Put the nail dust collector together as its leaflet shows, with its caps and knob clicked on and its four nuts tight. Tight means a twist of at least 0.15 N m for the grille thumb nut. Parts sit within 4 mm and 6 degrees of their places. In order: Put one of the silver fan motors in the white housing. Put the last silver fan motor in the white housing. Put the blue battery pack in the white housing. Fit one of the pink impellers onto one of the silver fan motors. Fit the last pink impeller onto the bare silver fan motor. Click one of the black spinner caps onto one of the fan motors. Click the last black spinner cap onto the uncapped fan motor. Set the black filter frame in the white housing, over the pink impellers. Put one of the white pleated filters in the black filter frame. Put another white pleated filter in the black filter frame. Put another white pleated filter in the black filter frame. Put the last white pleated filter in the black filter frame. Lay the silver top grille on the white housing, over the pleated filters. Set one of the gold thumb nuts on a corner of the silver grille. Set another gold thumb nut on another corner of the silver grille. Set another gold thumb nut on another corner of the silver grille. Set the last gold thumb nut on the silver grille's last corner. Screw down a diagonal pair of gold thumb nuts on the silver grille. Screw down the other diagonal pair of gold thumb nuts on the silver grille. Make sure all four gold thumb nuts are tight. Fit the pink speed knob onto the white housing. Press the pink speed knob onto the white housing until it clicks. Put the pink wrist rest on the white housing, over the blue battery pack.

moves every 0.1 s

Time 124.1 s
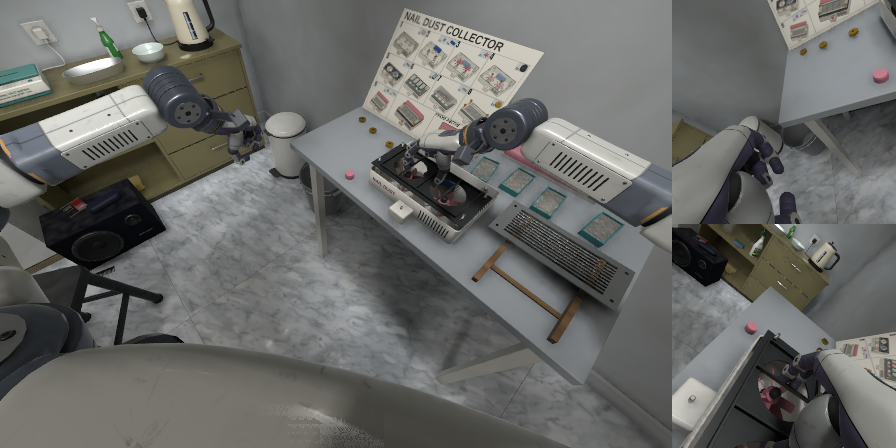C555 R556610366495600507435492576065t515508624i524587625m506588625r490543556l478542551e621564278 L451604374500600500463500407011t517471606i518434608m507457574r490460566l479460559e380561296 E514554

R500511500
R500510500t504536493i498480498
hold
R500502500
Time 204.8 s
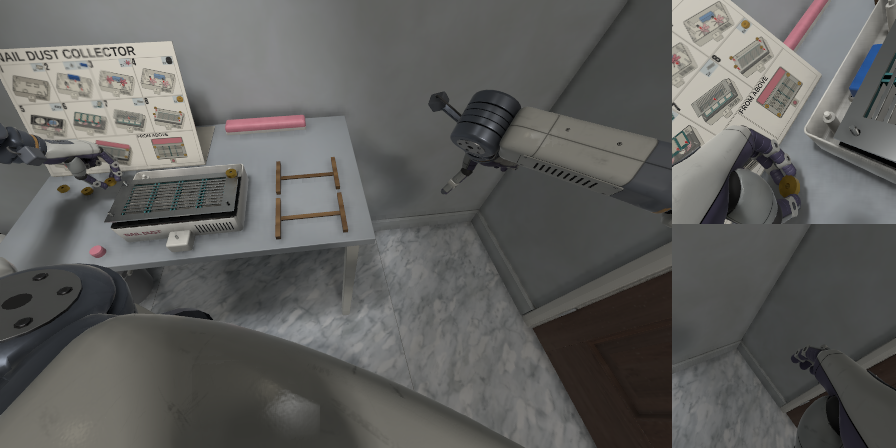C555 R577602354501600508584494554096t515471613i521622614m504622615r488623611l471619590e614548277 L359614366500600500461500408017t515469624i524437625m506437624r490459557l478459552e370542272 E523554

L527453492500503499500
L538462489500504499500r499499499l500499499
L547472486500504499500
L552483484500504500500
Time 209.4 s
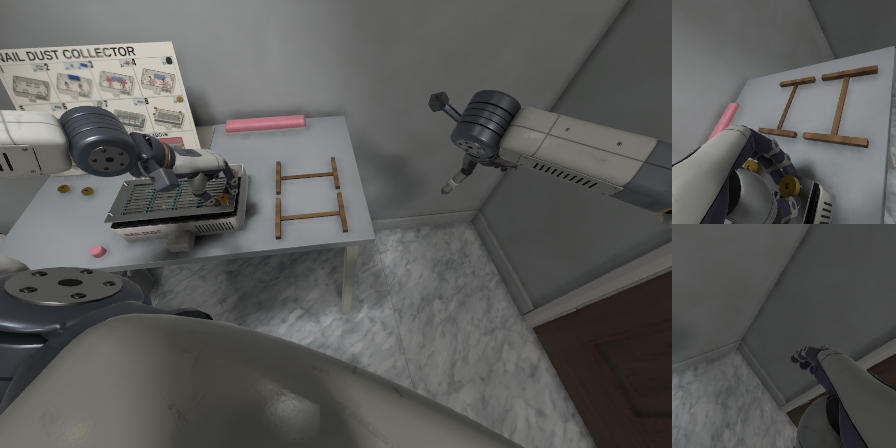C555 R577602354501600508584494554096t515471613i521622614m504622615r488623611l471619590e614548277 L442604341500600500439500421017t514469624i524437625m506437625r490458556l478458551e374521269 E523554

L500504500
L500504500
hold
hold
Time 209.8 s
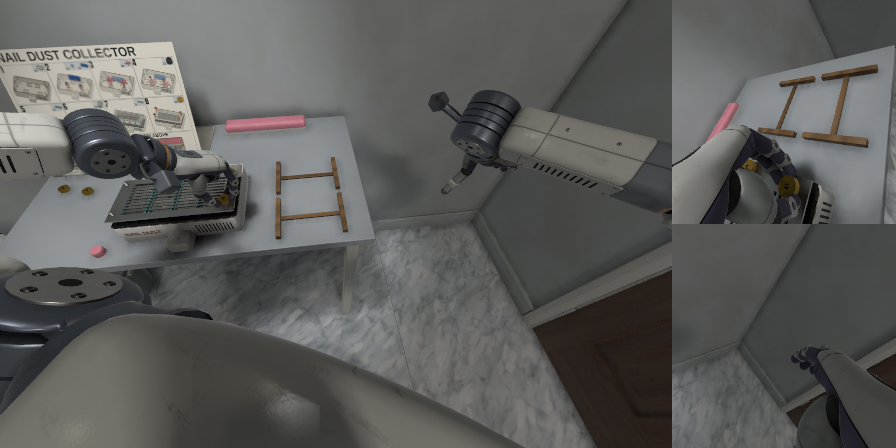C555 R577602354501600508584494554096t515471613i521622614m504622615r488623611l471619590e613549277 L442604341500600500439501421017t514469624i524437625m506437625r490458556l478458551e374521269 E523554

hold
L500500500
L500498500
L501498500
Lt501488496i498508497m501505498r500499500
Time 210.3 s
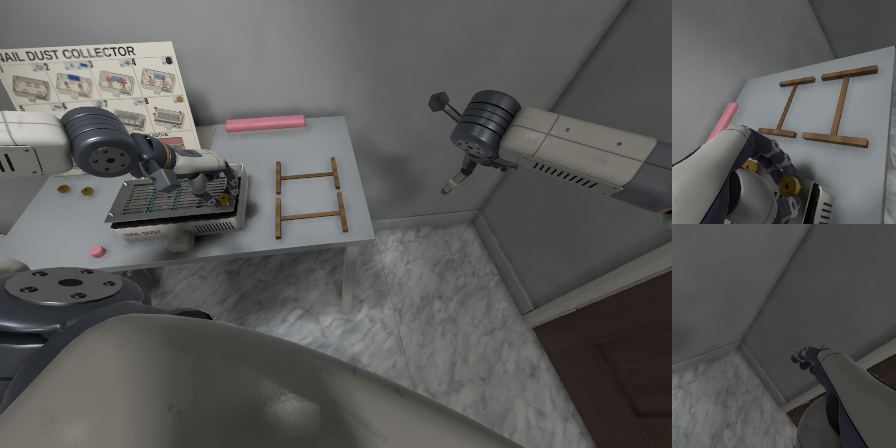C555 R577602354501600508584494554096t515471613i521622614m504622615r488623611l471619590e614548277 L442604341500600500439500421017t514469624i524437625m506437625r490458556l478458551e374521269 E523554

L501501500
L500504500
L500504500
Lm500504499
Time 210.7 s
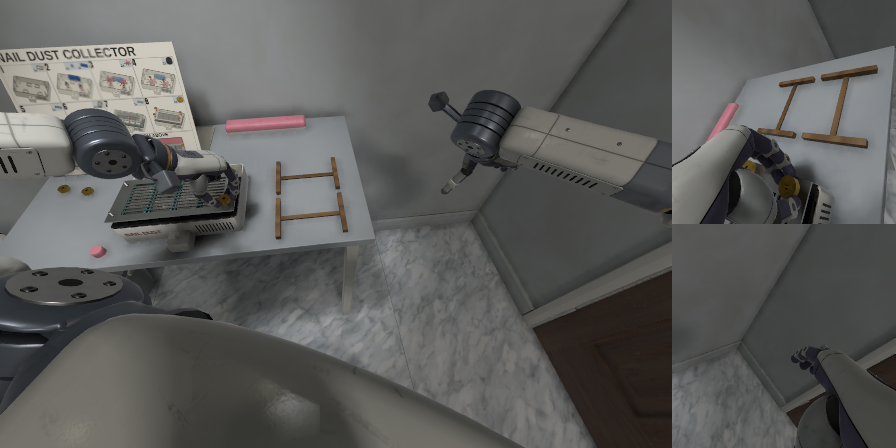C555 R577602354501600508584494554096t515471613i521622614m504622615r488623611l471619590e613548277 L442604341500600500439501421017t514470624i523438625m507438624r490457556l478458551e374521270 E523554

hold
hold
L500500500
L499497500
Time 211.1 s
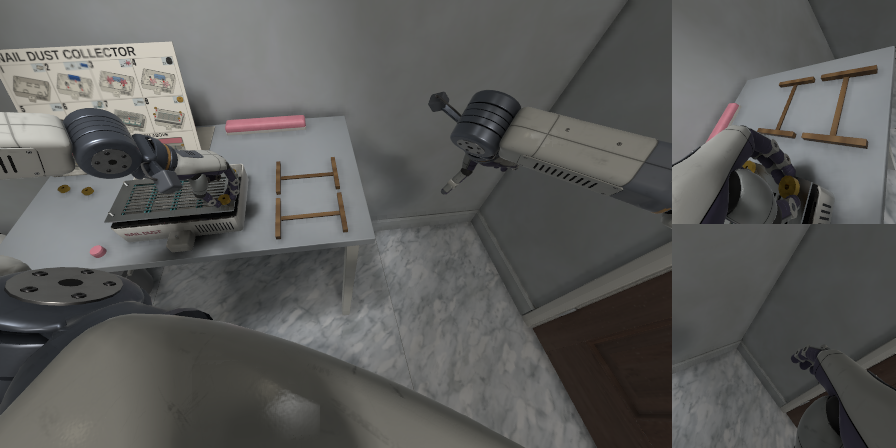C555 R577602354501600508584494554096t515471613i521622614m504622615r488623611l471619590e614548277 L443604341500600500439500421017t514469624i523438625m507438625r490457556l478458551e374521270 E523554

L498497500
L497499500
L498502500
L499504500
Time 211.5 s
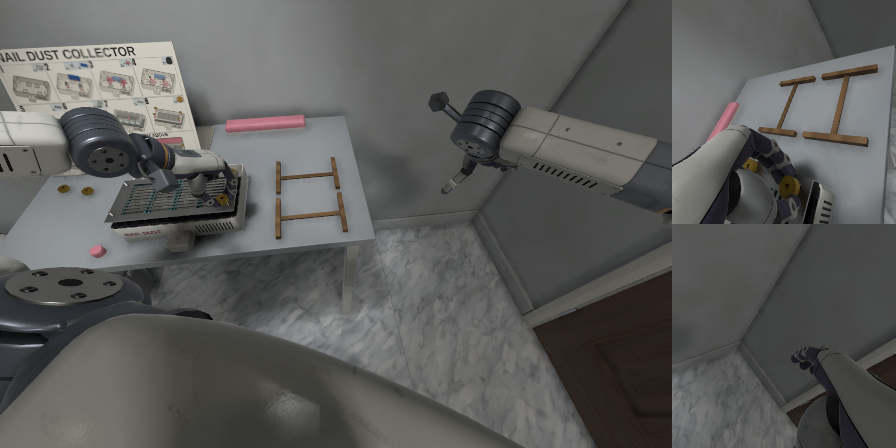C555 R577602354501600508584494554096t515471613i521622614m504622615r488623611l471619590e614548277 L442604341500600500439500421017t514469624i523437625m507437625r490457556l478458551e374521269 E523554

L500504500
hold
hold
L500500500
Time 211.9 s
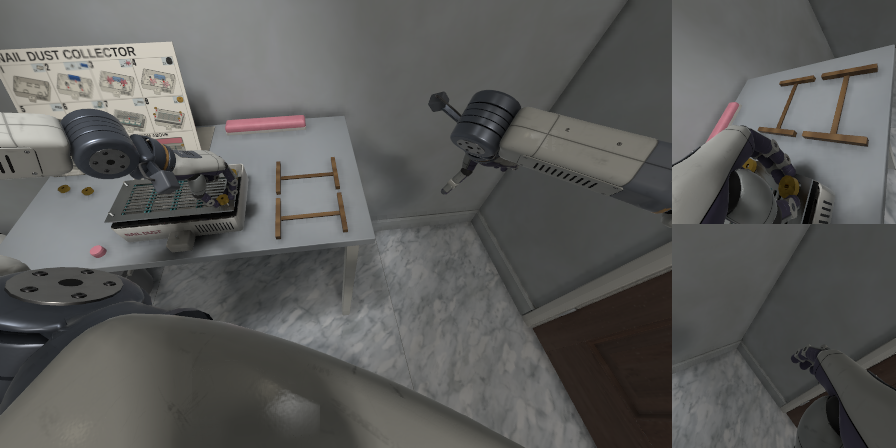C555 R577602354501600508584494554096t515471613i521622614m504622615r488623611l471619590e613548277 L442605341500600500439501421017t514469624i523438625m507438625r490457556l478458551e374521269 E523554

L500497500t503487497i499507498m500504498
L501497501
hold
L501502501
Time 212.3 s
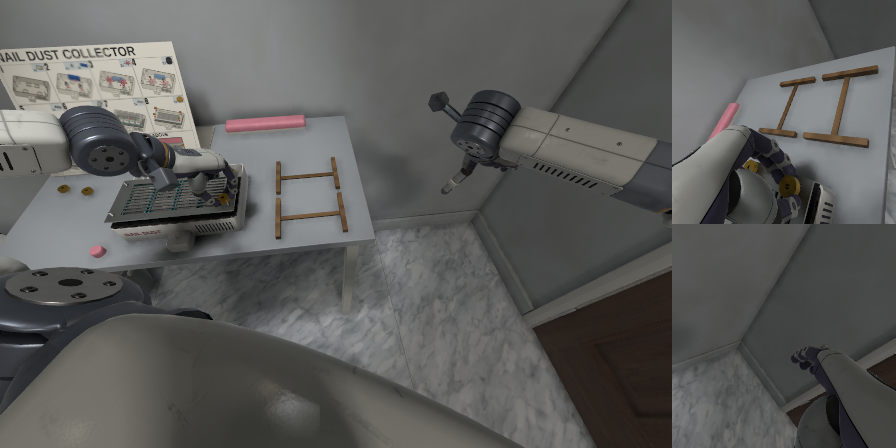C555 R577602354501600508584494554096t515471613i521622614m504622615r488623611l471619590e614548277 L442604341500600500439500421017t515469624i523437625m507437624r490457556l478458551e374521269 E523554

L500505500
hold
L500502500
hold
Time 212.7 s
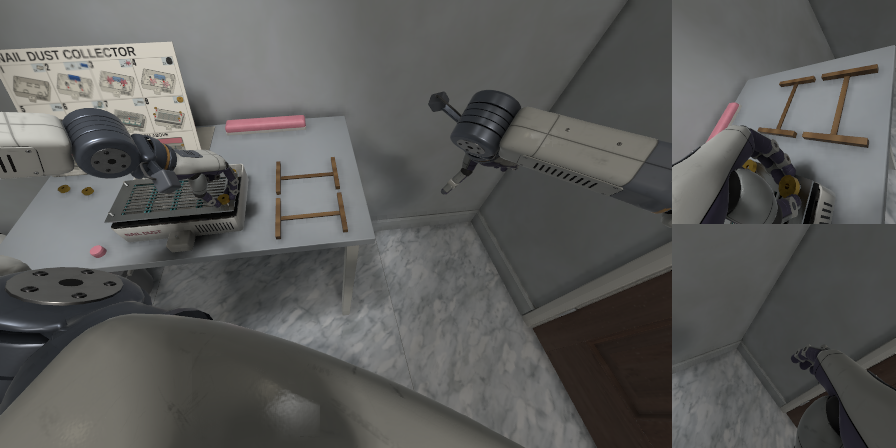C555 R577602354501600508584494554096t515471613i521622614m504622615r488623611l471619590e613548277 L442604341500600500439500421017t515469624i523437625m507438624r490457556l478458551e374521270 E523554

hold
L500500500
L500498500
L500497499
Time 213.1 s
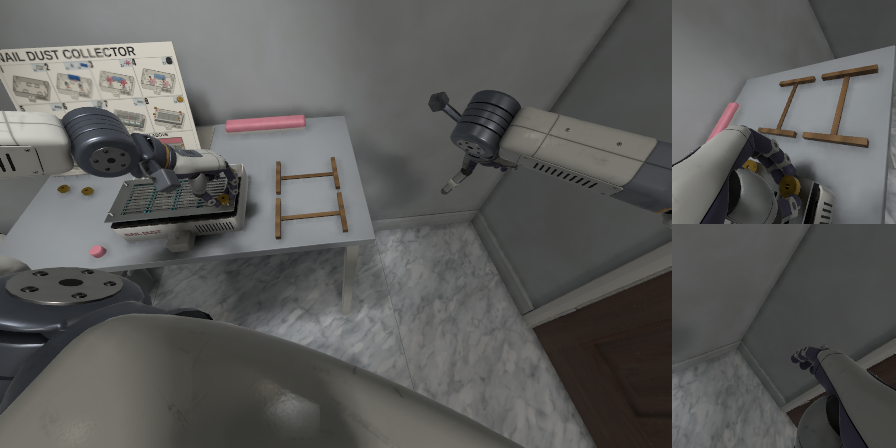C555 R577602354501600508584494554096t515471613i521622614m504622615r488623611l471619590e614548277 L442604341500600500439500421017t515469624i523437625m507438624r490457556l478458551e374521269 E523554

L500498498
L500501498
L500504499
L500504499
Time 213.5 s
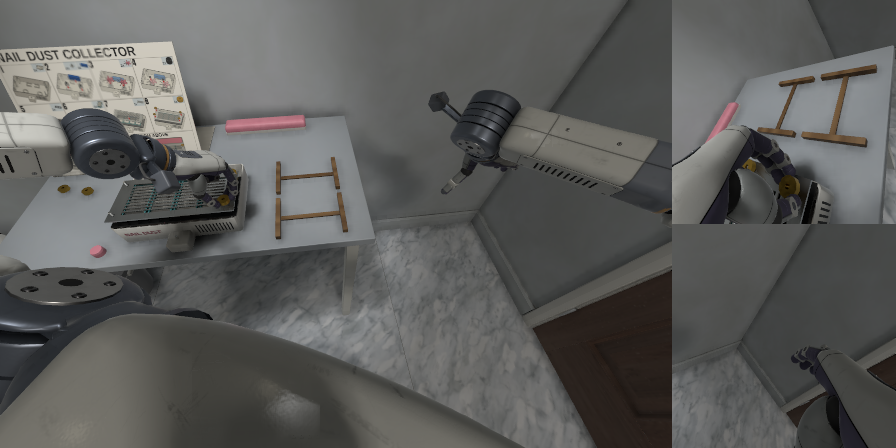C555 R577602354501600508584494554096t515471613i521622614m504622615r488623611l471619590e614548277 L442604340500600500439500421017t515469624i523437625m507438624r490457556l478458551e374521269 E523554

hold
L500502500
hold
hold
L500500500
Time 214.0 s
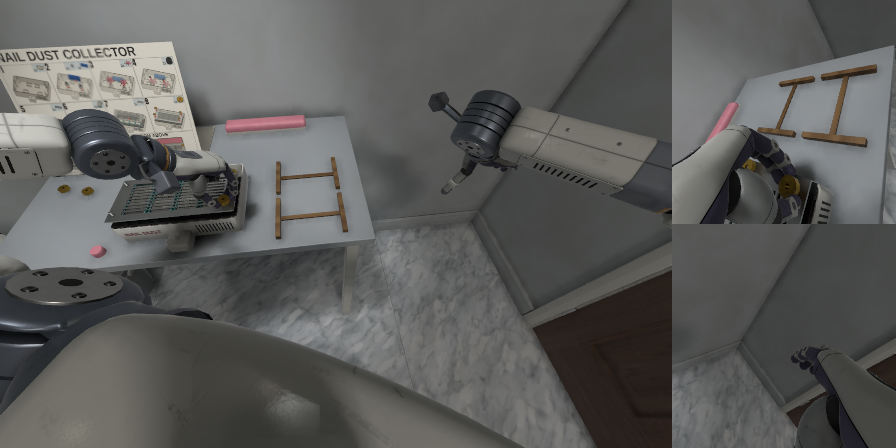C555 R577602354501600508584494554096t515471613i521622614m504622615r488623611l471619590e614549277 L442604340500600500439501421017t515469624i523437625m507438624r490457556l478458551e374521269 E523554

L500498500
L501497502
L501498503
L501502502
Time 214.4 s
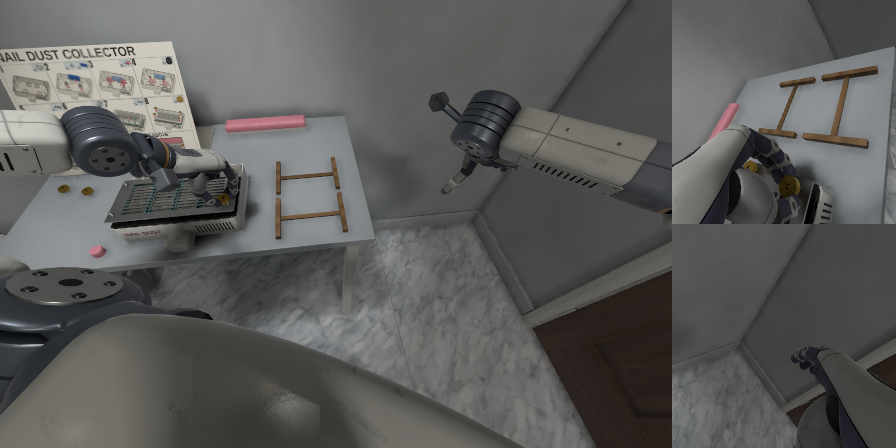C555 R577602354501600508584494554096t515471613i521622614m504622615r488623611l471619590e614548277 L442604341500600500439500421017t515469624i523437625m507438624r490457556l478458551e374521269 E523554

L500505501
hold
L500502500
hold
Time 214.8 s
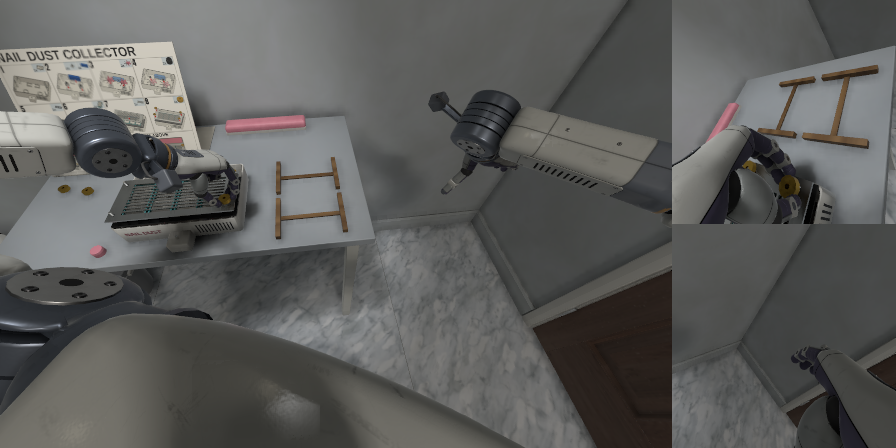C555 R577602354501600508584494554096t515471613i521622614m504622615r488623611l471619590e614549277 L442604341500600500439500421017t515469624i523437625m507438624r490457556l478458551e374521270 E523554

hold
L500499500
L500497500
L498498500
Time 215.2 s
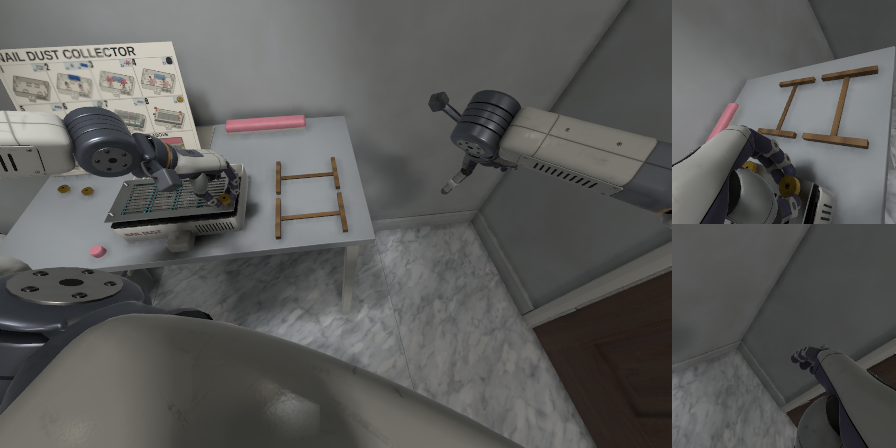C555 R577602354501600508584494554096t515471613i521622614m504622615r488623611l471619590e614549277 L443604341500600500439500421017t515469624i523437625m507438624r490457556l478458551e374521270 E523554

L496499500
L497502500
L499504500
hold
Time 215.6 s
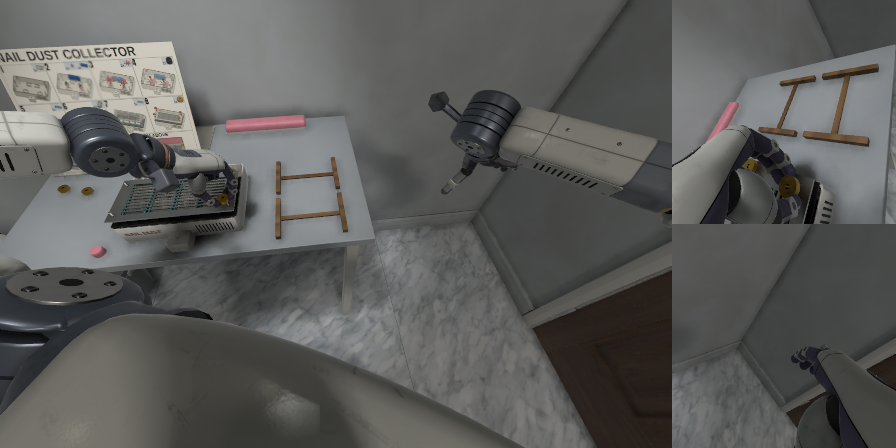C555 R577602354501600508584494554096t515471613i521622614m504622615r488623611l471619590e614548277 L442604341500600500439500421017t515469624i523437625m507438624r490457556l478458551e374521269 E523554

hold
hold
L500500500
L500498500
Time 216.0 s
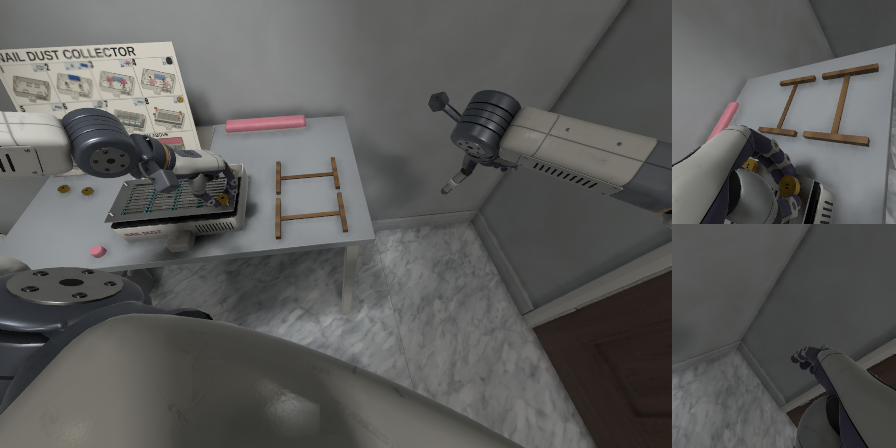C555 R577602354501600508584494554096t515471613i521622614m504622615r488623611l471619590e614549277 L442604341500600500439500421017t515469624i523437625m507438624r490457556l478458551e374521269 E523554

L500497498
L500498497
L500501497
L500504499
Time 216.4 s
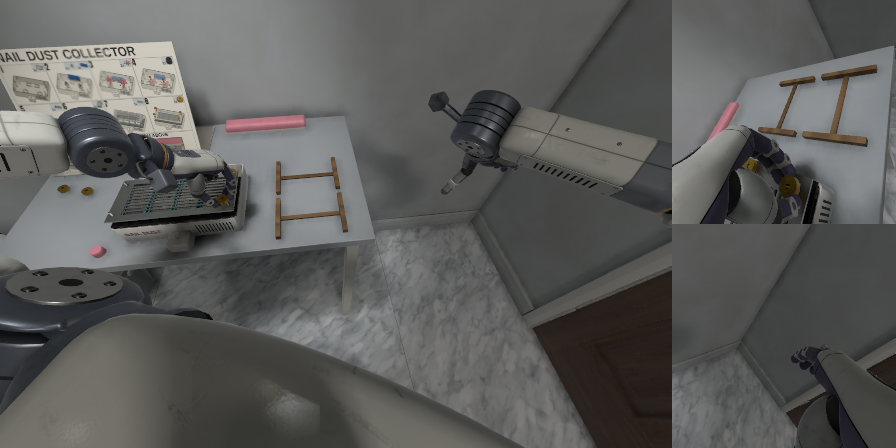C555 R577602354501600508584494554096t515471613i521622614m504622615r488623611l471619590e614548277 L442604340500600500439500421017t515469624i523437625m507438624r490457556l478458551e374520268 E523554

L500504500
hold
L500502500
hold
hold
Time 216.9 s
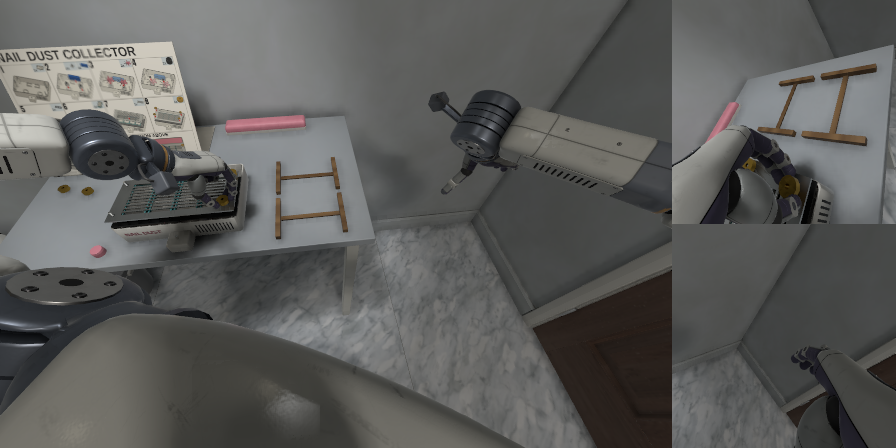C555 R577602354501600508584494554096t515471613i521622614m504622615r488623611l471619590e614549277 L442604340500600500439501421017t515469624i523437625m507438624r490457556l478458551e374520269 E523554

L500500500
L500498500
L502497500
L503498500
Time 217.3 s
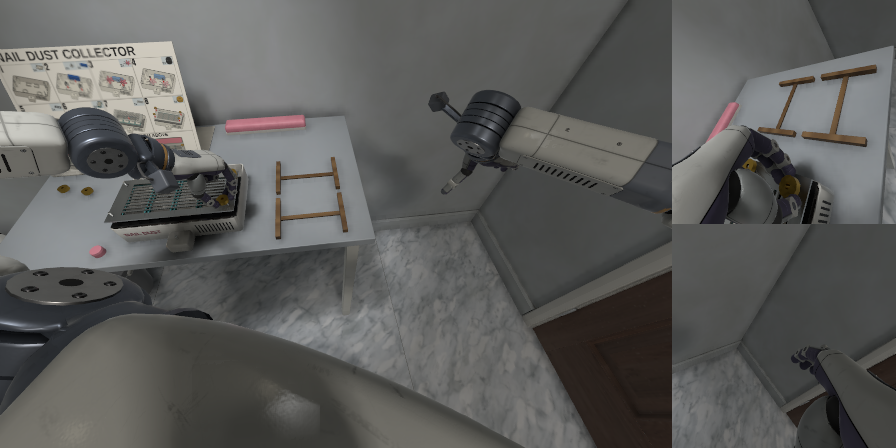C555 R577602354501600508584494554096t515471613i521622614m504622615r488623611l471619590e614548277 L442604340500600500439500421017t515469624i523437625m507438624r490457556l478458551e374520268 E523554

L503502500
L501504500
L500504500
hold
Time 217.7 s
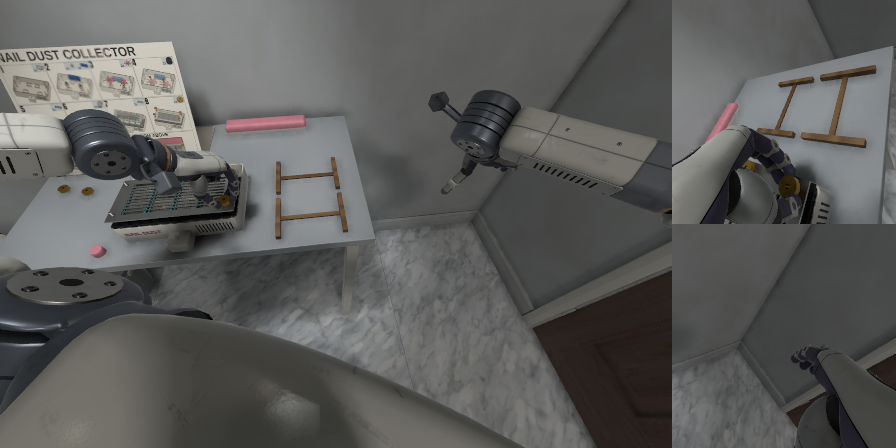C555 R577602354501600508584494554096t515471613i521622614m504622615r488623611l471619590e614548277 L443604340500600500439500421017t515469624i523437625m507438624r490457556l478458551e374521269 E523554

hold
L499499501
L498496502
L498496502
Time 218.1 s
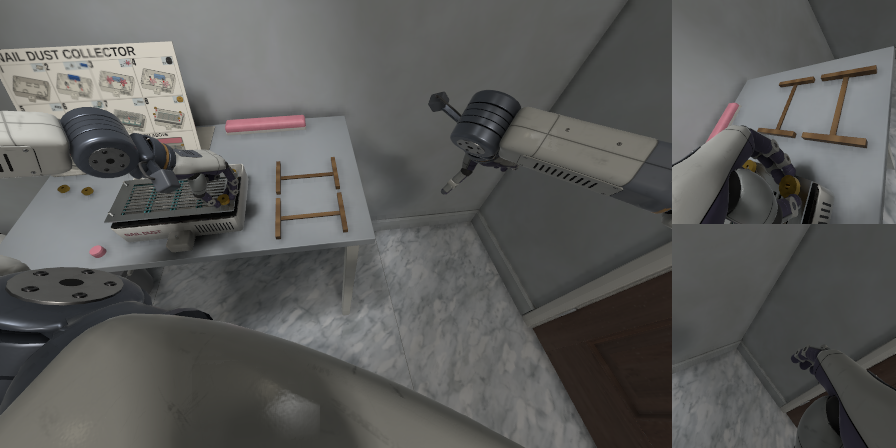C555 R577602354501600508584494554096t515471613i521622614m504622615r488623611l471619590e614548277 L442604340500600500439500421017t515469624i523437625m507438624r490457556l478458551e374520269 E523554

hold
L500499500
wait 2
L501500500
L502501500499500500500
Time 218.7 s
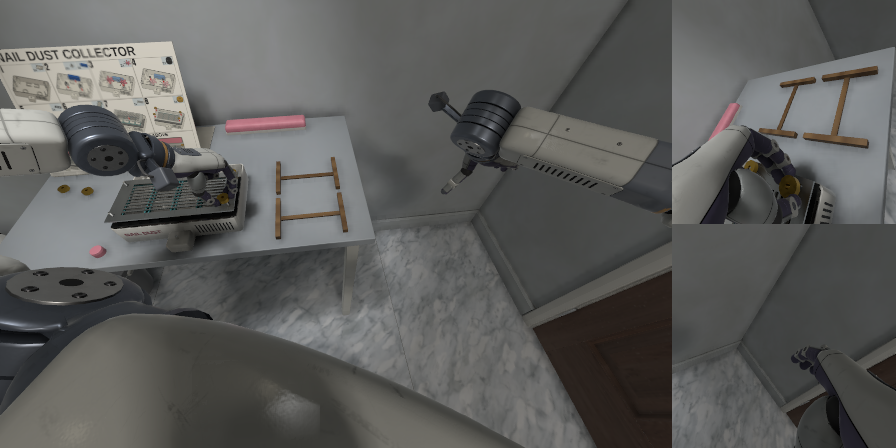C555 R577602354501600508584494554096t515471613i521622614m504622615r488623611l471619590e614548277 L442603341500600500439500421017t515469624i523437625m507438624r490457556l478458551e374520269 E523554

L503501500
L502501501
L501502501
L500503500
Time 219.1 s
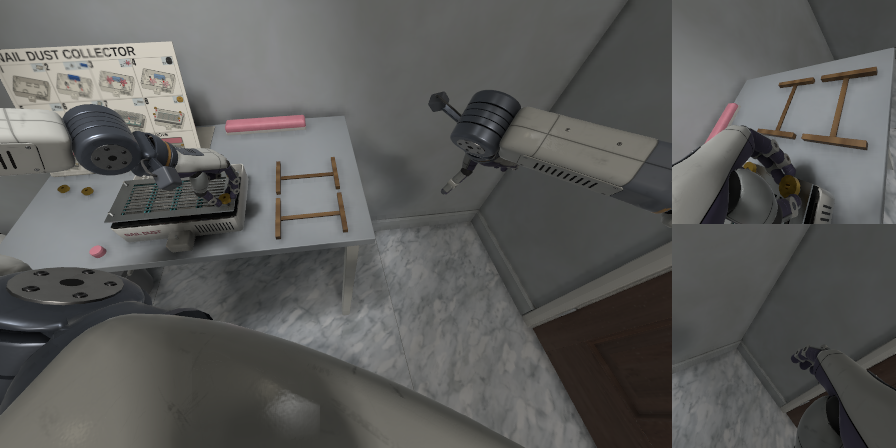C555 R577602354501600508584494554096t515471613i521622614m504622615r488623611l471619590e614548277 L443604341500600499439500421017t515469624i523437625m507438624r490457556l478458551e374521270 E523554

L500503500i499507498m499503499
L500503500
hold
L500501500
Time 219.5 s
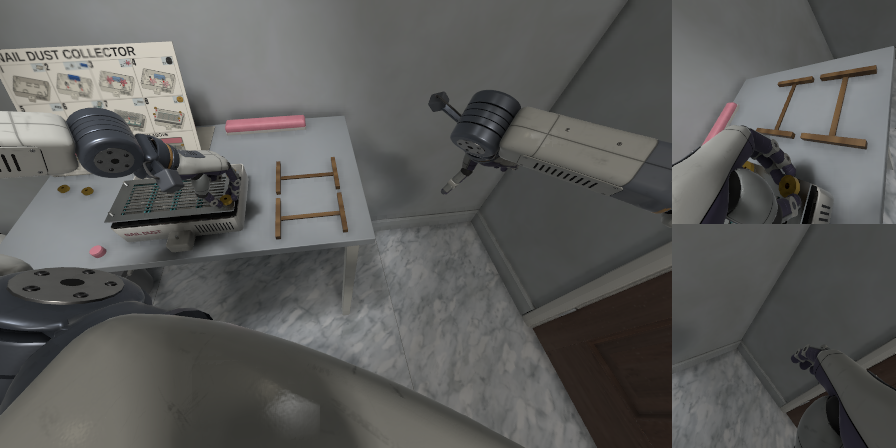C555 R577602354501600508584494554096t515471613i521622614m504622615r488623611l471619590e614548277 L443605341500600499439500421017t515469624i523437625m506437624r490457556l478458551e374521270 E523554

hold
hold
L500503500
L500505500
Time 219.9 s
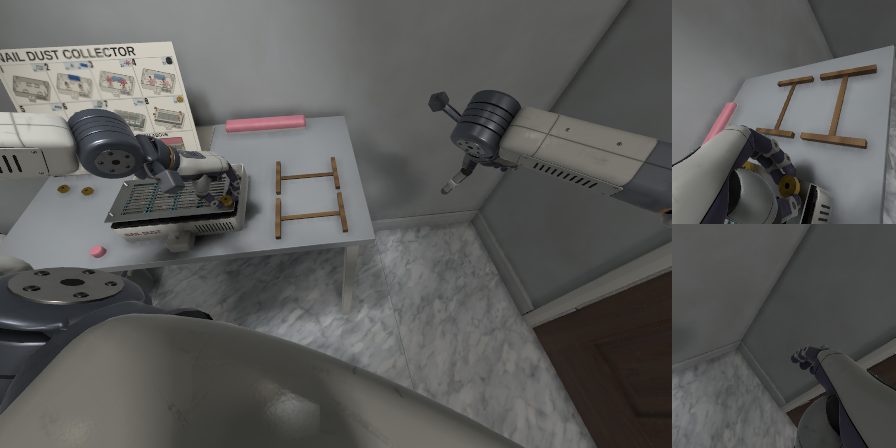C555 R577602354501600508584494554096t515471613i521622614m504622615r488623611l471619590e614548277 L443606341500600499439500421017t515469624i523437625m506437624r490457556l478458551e374522271 E523554

hold
hold
Lt501487496
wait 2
Lt500493498i499504499m500502500
Lt501500500i500501500m500501500
Lt500502500i500498500m500498500
Lt500504500i500496500m500496500
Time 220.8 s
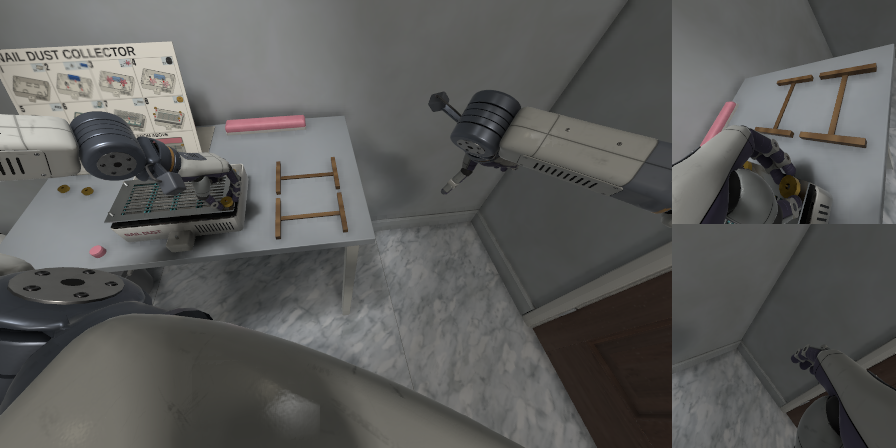C555 R577602354501600508584494554096t515471613i521622614m504622615r488623611l471619590e614548277 L443606341500600499439500421021t515471624i524435625m506436625r490457556l478458551e374522271 E523554

Lt500509500i500491500m500490500r500501502l500501501
Lt500509500r500502504l501503503
Lt500506500r500501503l500501504
Lt500502500r500501506l500501503
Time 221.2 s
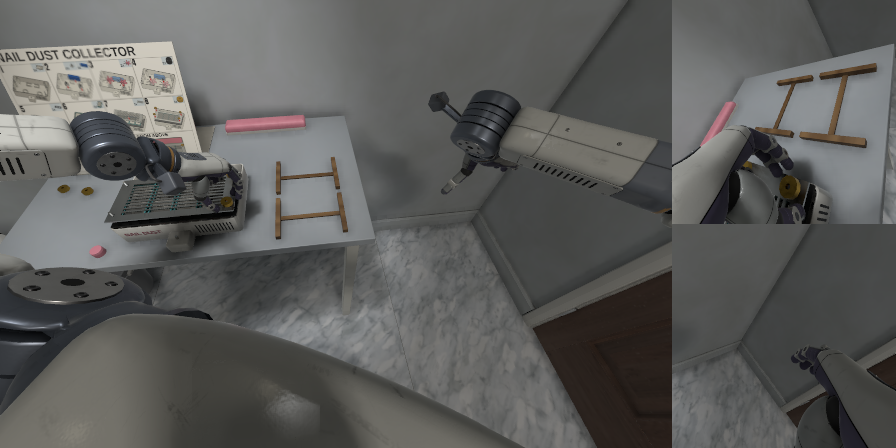C555 R577602354501600508584494554096t515471613i521622614m504622615r488623611l471619590e614548277 L443606341500600499439500421038t515480624i524427626m506427625r490459560l478460554e374522271 E523554

Ll501501505
Lr500501505
Lr500500502l501500504
Lr500500502l500500502
L500499500
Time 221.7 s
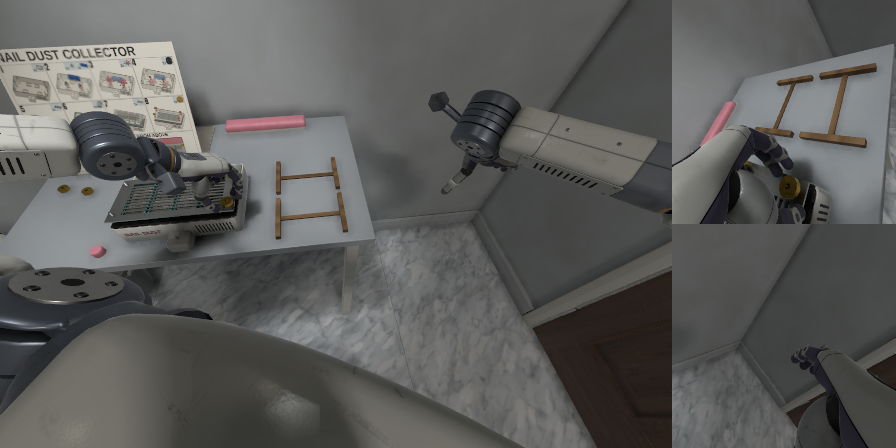C555 R577602354501600508584494554096t515471613i521622614m504622615r488623611l471619590e614548277 L443606341500600499439500421038t515480624i524427626m506427625r490460565l479461559e374522271 E523554

hold
hold
hold
L498490500
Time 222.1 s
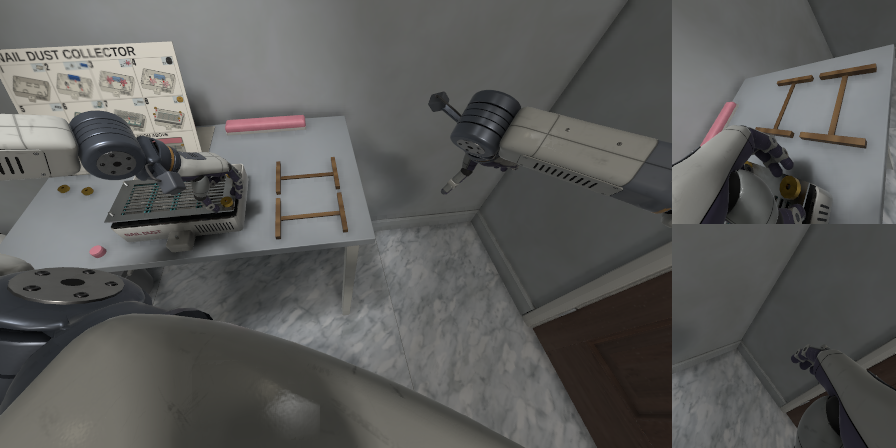C555 R577602354501600508584494554096t515471613i521622614m504622615r488623611l471619590e614548277 L443606341500600499439500421038t515480624i524427626m506427625r490460566l479461560e374522271 E523554

L492480502500498500500
L477475505500494500500
L461476509500489500500
L449482513500486500500
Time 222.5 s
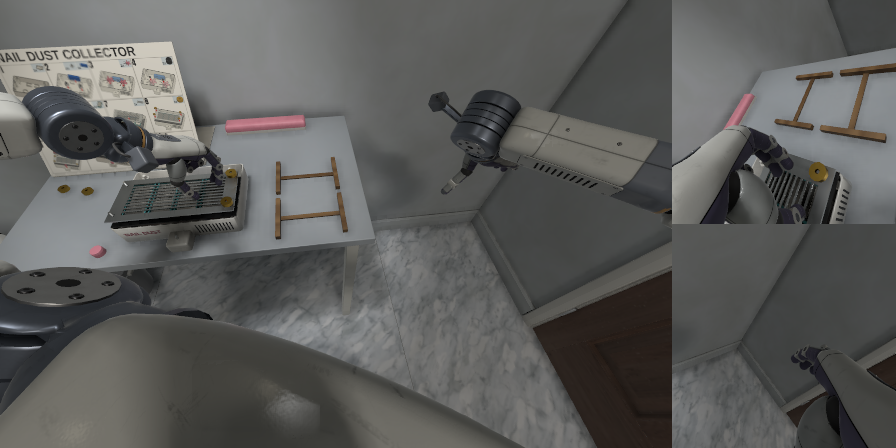C555 R577602354501600508584494554096t515471613i521622614m504622615r488623611l471619590e613549277 L432596343500600499447500415038t515480624i524427626m506427625r490460566l479461560e375516263 E523554

L443489514500484500500
L440496515500483500500
L439498515500483501500
L440500515500483501500
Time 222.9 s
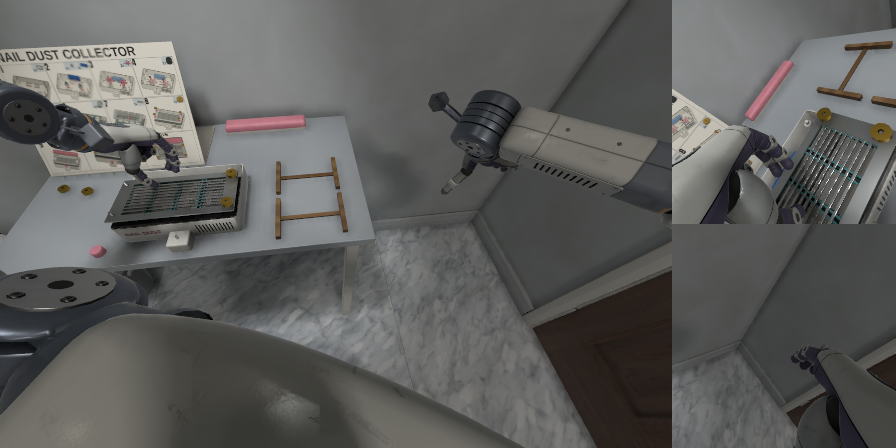C555 R577602354501600508584494554096t515471613i521622614m504622615r488623611l471619590e614549277 L409595349500600499468500405038t515480624i524427626m506427625r490460566l479461560e376514256 E523554

L441500514500483501500
L441500514500483500500
L441500514500484500500
L440500515500483501500
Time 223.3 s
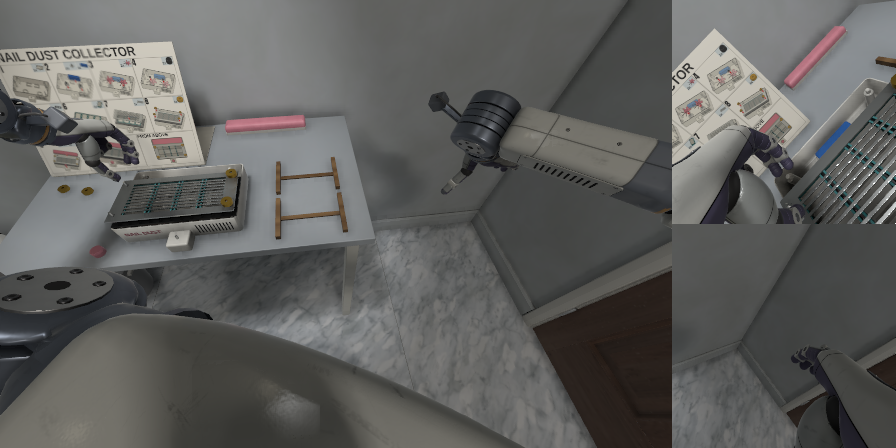C555 R577602354501600508584494554096t515471613i521622614m504622615r488623611l471619590e614549277 L386595355501600499490499401038t515480624i524427626m506427625r490460566l479461560e375516255 E523554

L441500515500483501500
L440500515500483501500
L441501515501484501500
L440503515501483501500
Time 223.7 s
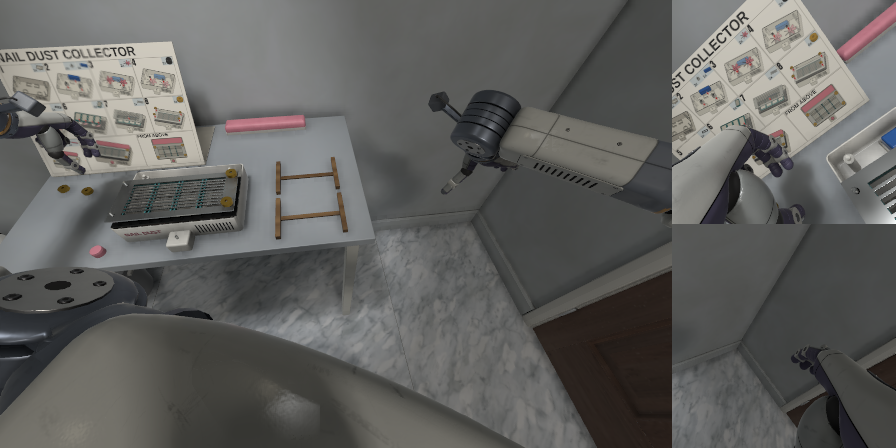C555 R577602354501600508584494554096t515471613i521622614m504622615r488623611l471619590e614548277 L362595361501600500513500401038t515480624i524427626m506427625r490460566l479461560e374519259 E523554

L442507514500484501500
L448514512500485501500
L456520511500487501500
L466526509501490501500
